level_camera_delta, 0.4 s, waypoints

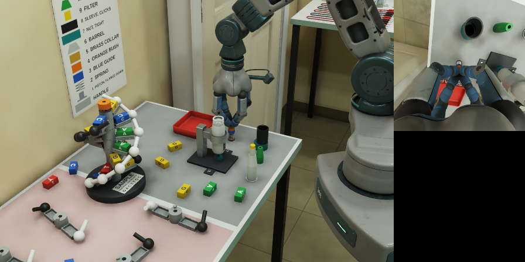R 78 659 1145, 0 100 0, -86 0 -51, 6, tips 0 -12 157, 11 0 158, 0 13 157, -13 0 157. Base. Camera 727, -2 52 86, 100 3 0

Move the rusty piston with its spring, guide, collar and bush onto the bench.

R500499500500500500520t500489500i512500499m500510499r490500499 B500500500
